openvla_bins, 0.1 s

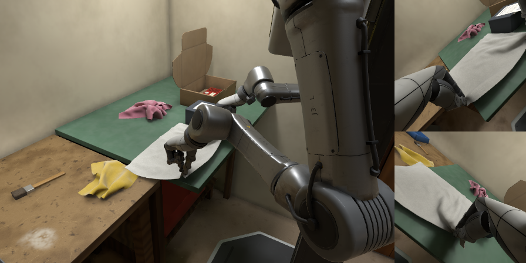R 103 -13 1018, -3 87 50, -91 -23 34, 0, tips 17 42 135, 18 56 136, 7 48 68, -11 46 61. L -44 112 793, -2 87 50, 75 34 -57, 0, tips 17 -42 135, 18 -57 136, 7 -49 68, -11 -47 60. Base. Camera 1350, 3 -87 -50

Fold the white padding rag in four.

126 127 128 128 128 128 1 128 128 128 128 128 128 128 128 128 128 128 128 126 127 128 128 128 128 0 128 128 128 128 128 128 128 128 128 128 128 128 128 128 128
